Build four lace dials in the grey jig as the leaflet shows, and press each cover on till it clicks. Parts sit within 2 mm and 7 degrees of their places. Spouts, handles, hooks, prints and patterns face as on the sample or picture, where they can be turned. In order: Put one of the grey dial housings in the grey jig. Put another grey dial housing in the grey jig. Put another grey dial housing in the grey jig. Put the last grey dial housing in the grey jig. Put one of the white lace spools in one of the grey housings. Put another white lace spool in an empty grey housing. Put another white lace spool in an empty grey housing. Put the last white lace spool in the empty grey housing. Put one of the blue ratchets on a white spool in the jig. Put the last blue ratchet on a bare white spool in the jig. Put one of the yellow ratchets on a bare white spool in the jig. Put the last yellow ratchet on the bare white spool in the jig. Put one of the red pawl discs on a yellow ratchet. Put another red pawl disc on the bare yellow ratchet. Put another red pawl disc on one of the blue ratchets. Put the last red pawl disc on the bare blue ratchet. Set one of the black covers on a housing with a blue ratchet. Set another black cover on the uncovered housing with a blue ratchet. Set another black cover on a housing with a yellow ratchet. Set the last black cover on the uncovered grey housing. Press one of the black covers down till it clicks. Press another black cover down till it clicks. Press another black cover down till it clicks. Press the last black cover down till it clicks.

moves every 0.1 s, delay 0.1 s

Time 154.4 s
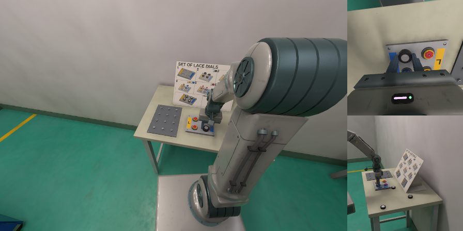C548 R548636354500600500402500520036e537518291

hold
hold
R500500500500500500514
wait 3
R500497500
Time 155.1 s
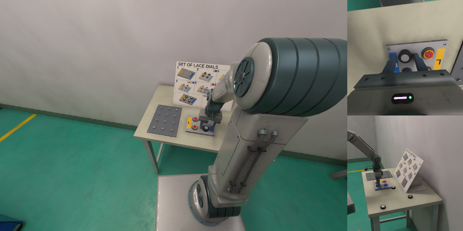C548 R548636354500600500402500520050e537518291

R501492501
R505488508
R512489518
R519492528
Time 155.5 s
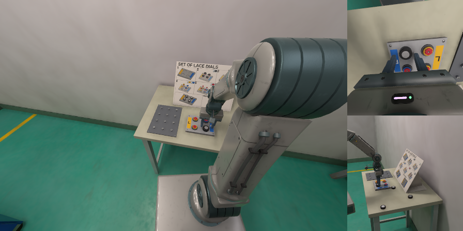C548 R550632358500600500402500520050e537518291

R524496534
R526499537
R527502538
R525504534
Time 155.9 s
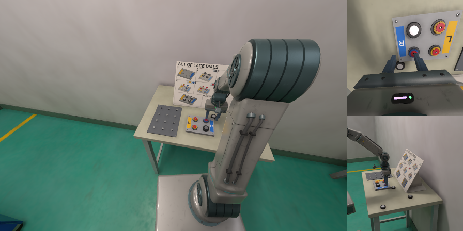C548 R561631372500600500402500520050e539522304

R520507528e503512529
R513508518
R505509509
R502508502
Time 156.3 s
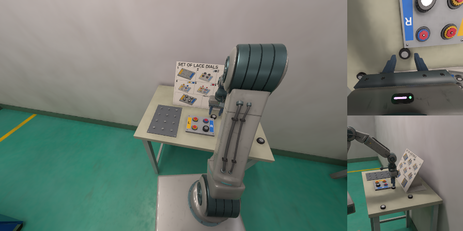C548 R567634381500600500402500520050e541526313

R501505500
hold
hold
hold
hold
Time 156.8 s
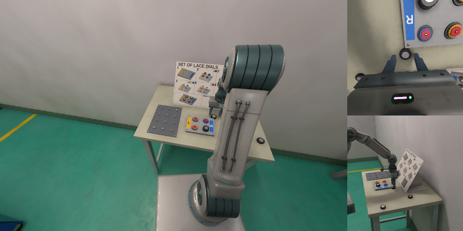C548 R567635381500600500402500520050e541527314

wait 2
R499503500
R499505500
R499508500
R500509500
R500508500
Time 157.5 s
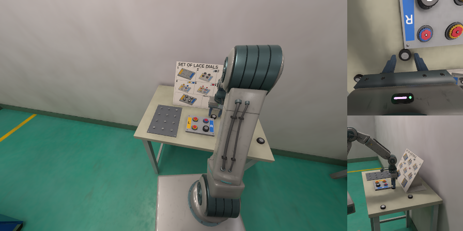C548 R566638381500600500402500520050e541527316

R500506500
R500503500
hold
hold
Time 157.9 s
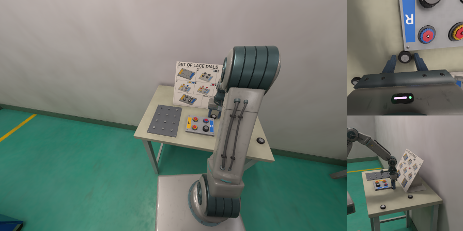C548 R566640381500600500402500520050e541528317

R500500500
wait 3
R500500500500499500480
hold
R500500500500500500500
hold
hold
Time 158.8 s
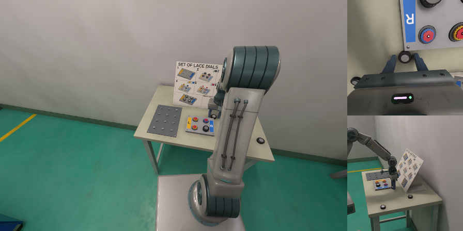C548 R566640381500600500402500520050e541528317

hold
hold
hold
R500496500
R500490500
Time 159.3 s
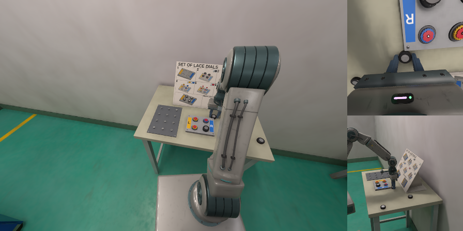C548 R566640381500600500402500520036e541528316

R497482498
R492475494
R483475488
R473481480
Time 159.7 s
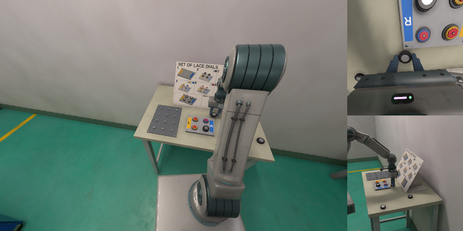C548 R564632379500600500402500520036e539524309

R468492477
R471500479
R481506486
R491509494
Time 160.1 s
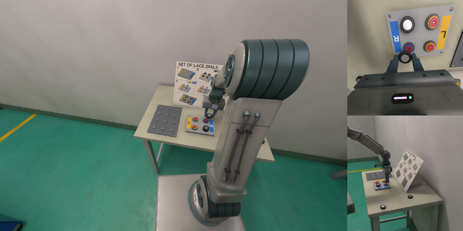C548 R552629371500600500402500520036e536521301

R497508499
R499505500
R500502500
hold
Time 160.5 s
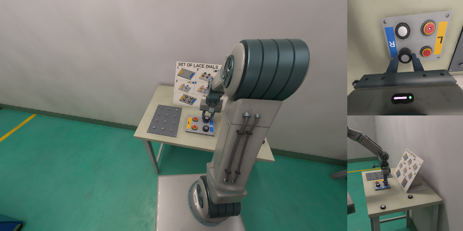C548 R551632370500600500402500520036e536521302

hold
R500500500
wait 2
R500502500
R501504500
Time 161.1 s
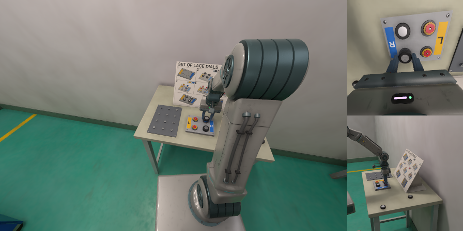C548 R551632370500600500402500520036e536521302

R501506500
R500506500
R500505500
R500505500
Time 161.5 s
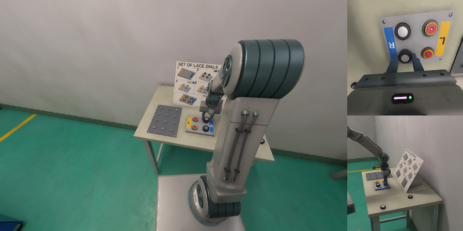C548 R551635370500600500402500520036e536522303

hold
R500502500
hold
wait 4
R500500500500500500514
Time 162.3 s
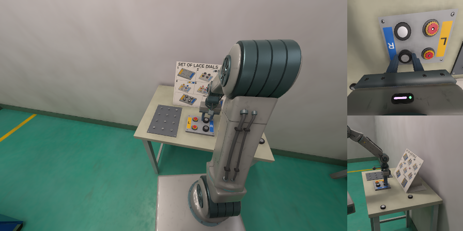C548 R551636370500600500402500520036e536522304

hold
hold
hold
R501497500
R503491501
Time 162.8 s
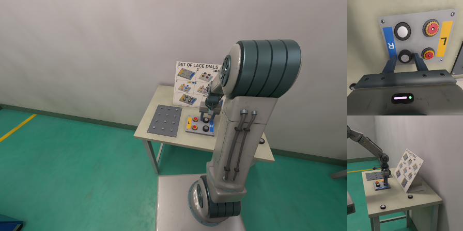C548 R551636370500600500402500520050e536522304

R511487504
R523488509
R535493513
R543497516
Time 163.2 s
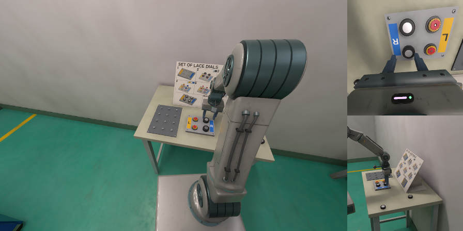C548 R558631372500600500402500520050e538522305

R548499517
R549500517
R549500517
R548500517
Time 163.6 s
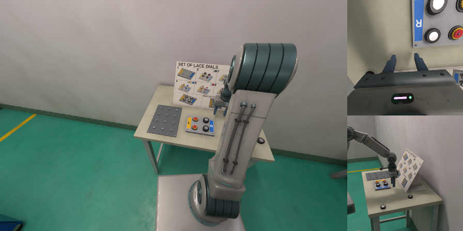C548 R577631379500600500402500520050e545527314

R548500517
R548501517
R548501518
R548501518
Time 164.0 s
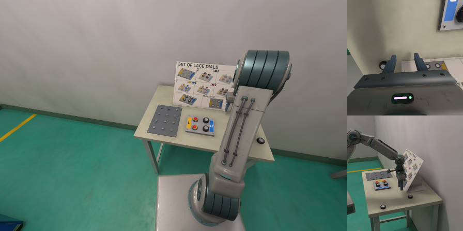C548 R597631386500600500402500520050e555534323

R543503516
R536506513
R524508509
R512509505
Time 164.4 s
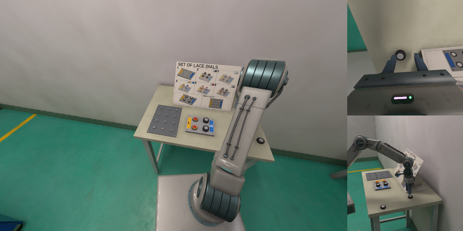C548 R614632392500600500402500520050e564542330

R503508501
R500505500
hold
hold
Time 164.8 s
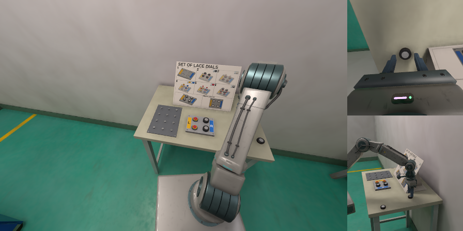C548 R616635393500600500402500520050e565543331

R499500500
hold
hold
hold
R500503500
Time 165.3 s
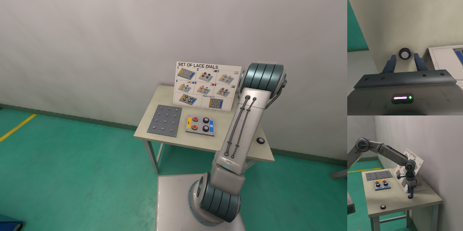C548 R616635393500600500402500520050e564543331

R500505500
R500508499
R500508499
R500508500
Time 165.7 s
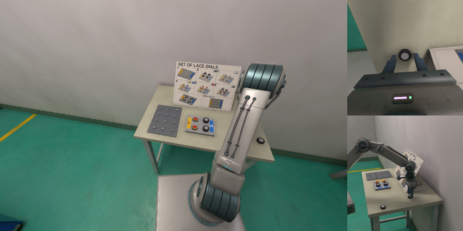C548 R616638393500600500402500520050e565544331

R500506501
R500504500
hold
hold
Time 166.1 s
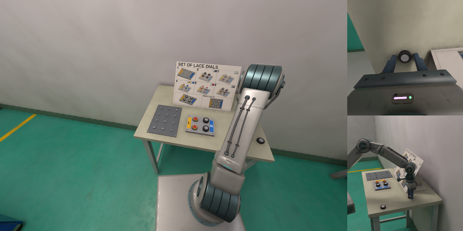C548 R616640393500600500402500520050e565545332

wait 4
R500500500500500500480
hold
hold
hold
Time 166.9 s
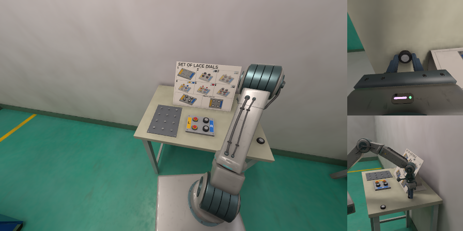C548 R616640393500600500402500520036e565545332

R500496500
R499489500
R493480498
R484474496
R471475493
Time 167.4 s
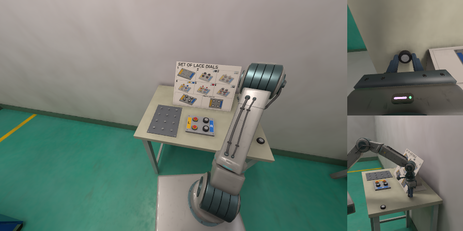C548 R614634393500600500402500520036e562541329

R458483489
R449491487
R446497486
R445499486
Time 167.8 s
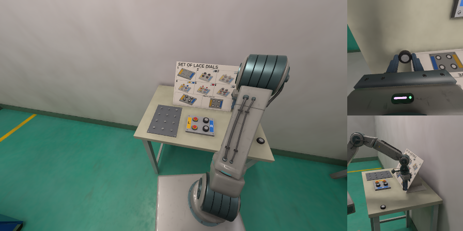C548 R596628388500600500402500520036e551532321

R446500487
R446499487
R446500486
R446500486
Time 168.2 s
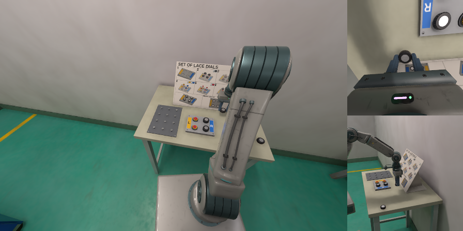C548 R573628383500600500402500520036e542526312

R446500486
R446500487
R446500487
R450501488
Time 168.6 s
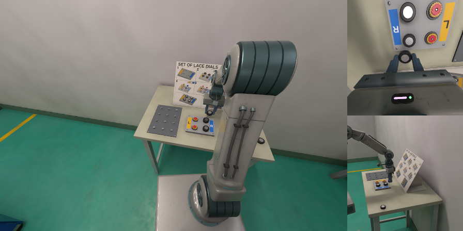C548 R551628377501600500402501520036e535522304

R458503489
R472506492
R486509497
R495509499
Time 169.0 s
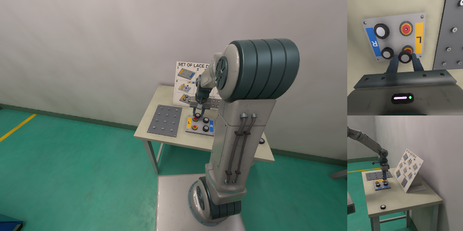C548 R536630373501600500402501520036e532521302

R499506500
hold
hold
hold
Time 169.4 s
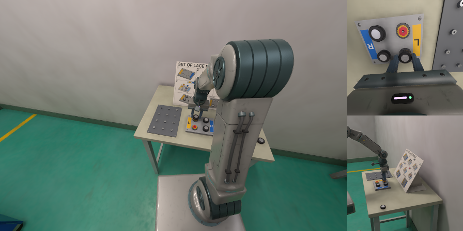C548 R535632373500600500402500520036e532522303

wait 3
R500503500
R500506500
R500508500
R500507500
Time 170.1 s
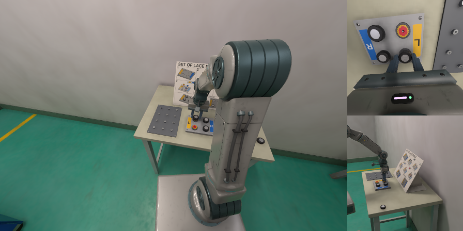C548 R535634373500600500402500520036e532522304

R500505500
R500503500
hold
hold
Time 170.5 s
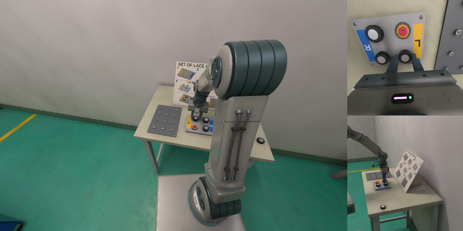C548 R535636373500600500402500520036e532522305

hold
hold
hold
R500500500500500500514
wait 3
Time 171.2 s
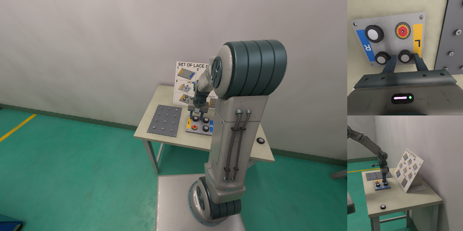C548 R535636373500600500402500520050e532522305

R501497499
R503491498
R511487495
R524488490
R536493485
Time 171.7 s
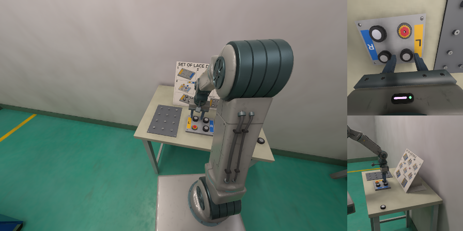C548 R538632372500600500402500520050e534521301

R545497481
R549499480
R550499479
R549499479
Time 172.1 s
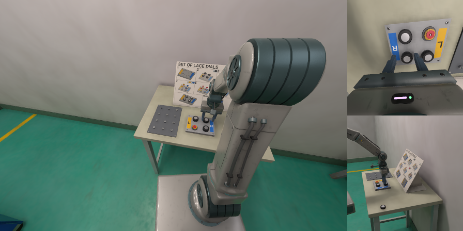C548 R557631364500600500402500520050e539519296

R549500479
R549500479
R550500479
R549500479
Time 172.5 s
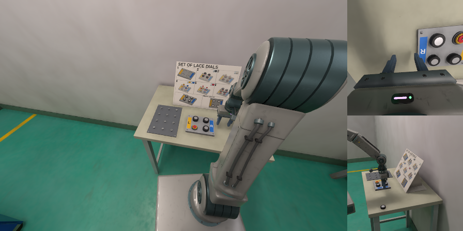C548 R577631355500600500402500520050e543519294

R549500479
R549500479
R550500479
R550501479
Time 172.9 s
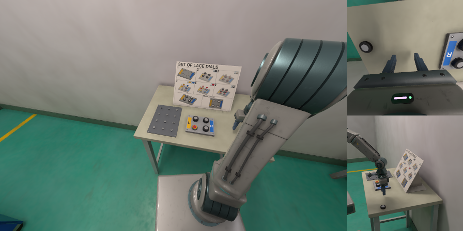C548 R597631346500600500402500520050e549520296

R549501479
R544503481e516508513
R537506484e515508513
R525509490
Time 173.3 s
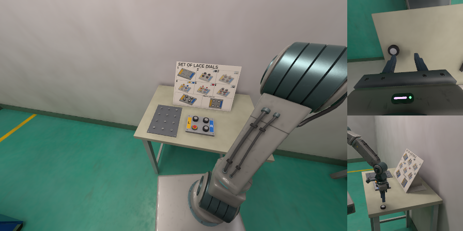C548 R616632338500600500402499520050e556523301

R513510495
R503508499
R499505500
R500502500
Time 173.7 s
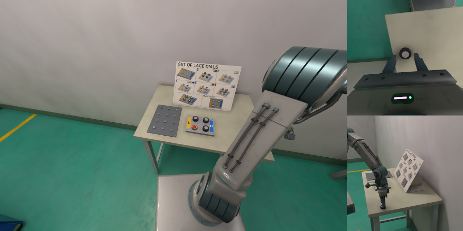C548 R621635336500600500402500520050e559525303

hold
hold
hold
hold
hold
